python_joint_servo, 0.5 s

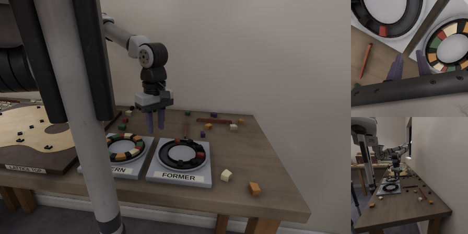R joints -6 108 96 143 84 71 14, 366 -270 930, 0 -1 -100, -50 86 -1, 30. Torso joints 673. Base. Camera -157 -253 1220, 89 -14 -44, -14 -99 2
arm.servo_j([-0.100, 1.884, 1.680, 2.493, 1.467, 1.248, 0.253])
arm.gripper.move(0.030)
torso.move(0.673)
base.move(0.000, 0.000, 0.000)

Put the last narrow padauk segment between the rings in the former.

arm.servo_j([-0.529, 1.846, 1.674, 2.440, 1.468, 1.285, 1.447])
